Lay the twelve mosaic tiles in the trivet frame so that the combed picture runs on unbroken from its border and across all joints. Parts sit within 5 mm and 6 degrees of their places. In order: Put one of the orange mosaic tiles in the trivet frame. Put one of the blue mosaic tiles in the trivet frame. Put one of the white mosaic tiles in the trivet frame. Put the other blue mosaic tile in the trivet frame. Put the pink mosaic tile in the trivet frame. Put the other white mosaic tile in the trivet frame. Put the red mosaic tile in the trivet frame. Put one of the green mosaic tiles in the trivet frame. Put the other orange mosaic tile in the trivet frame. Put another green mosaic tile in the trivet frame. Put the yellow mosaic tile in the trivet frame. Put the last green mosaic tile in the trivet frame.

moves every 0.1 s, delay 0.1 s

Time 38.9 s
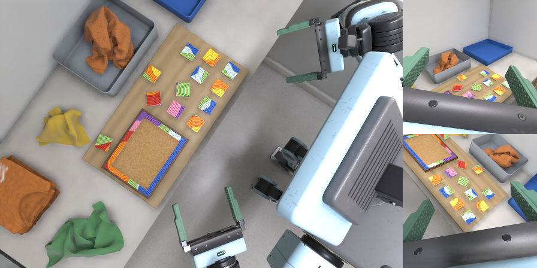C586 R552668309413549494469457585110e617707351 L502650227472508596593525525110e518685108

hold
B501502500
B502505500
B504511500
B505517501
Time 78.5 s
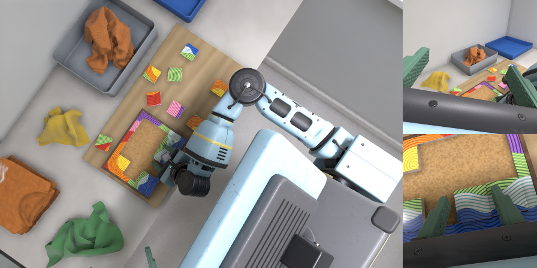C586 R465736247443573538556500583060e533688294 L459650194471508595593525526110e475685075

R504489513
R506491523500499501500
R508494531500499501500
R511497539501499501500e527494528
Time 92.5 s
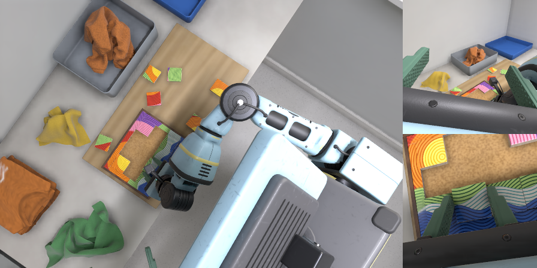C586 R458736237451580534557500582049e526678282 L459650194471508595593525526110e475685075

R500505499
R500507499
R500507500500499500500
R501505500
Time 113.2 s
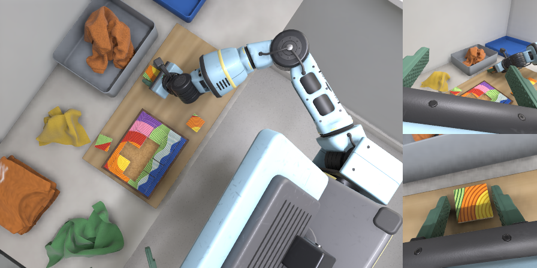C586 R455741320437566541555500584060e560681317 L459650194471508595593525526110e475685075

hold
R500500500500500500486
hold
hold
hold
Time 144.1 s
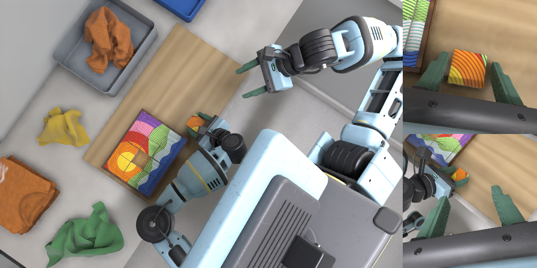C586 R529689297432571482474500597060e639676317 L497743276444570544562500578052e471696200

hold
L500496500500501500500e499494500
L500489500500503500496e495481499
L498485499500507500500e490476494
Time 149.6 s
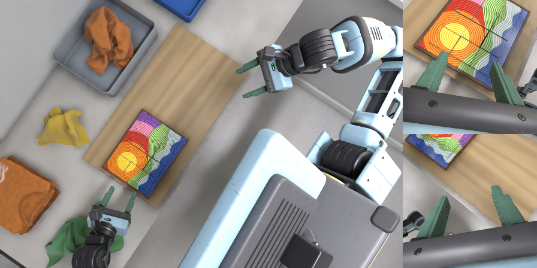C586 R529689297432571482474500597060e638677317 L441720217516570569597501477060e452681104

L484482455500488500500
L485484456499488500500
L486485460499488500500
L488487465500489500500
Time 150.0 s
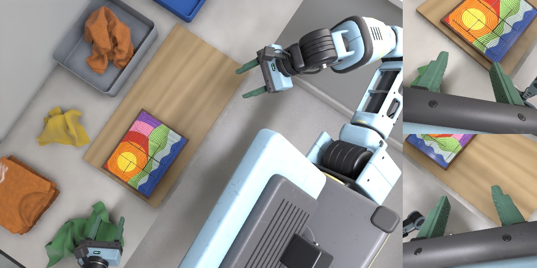C586 R529689297432571482474500597060e638677317 L434712198503570571600500495060e462681088

L491491474500491500500
L493494484500494500500
L497497493
hold
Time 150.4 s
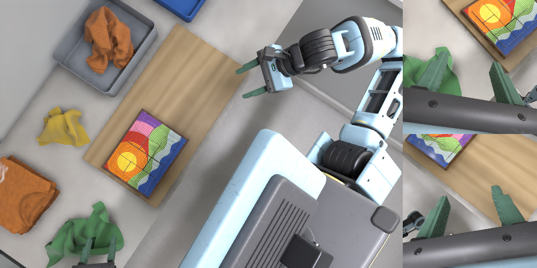C586 R529689297432571482474500597060e638677317 L429708186494570571600500509060e469681080

hold
hold
hold
hold
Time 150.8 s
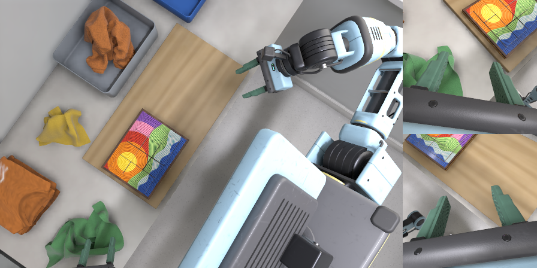C586 R529689297432571482474500597060e638677317 L429708186493570571600500509060e470681080

hold
hold
hold
hold
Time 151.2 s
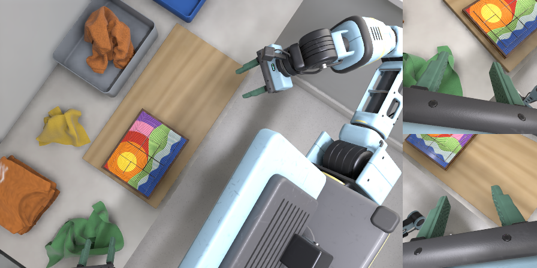C586 R529689297432571482474500597060e638677317 L429708186493570571600500509060e470681080

done
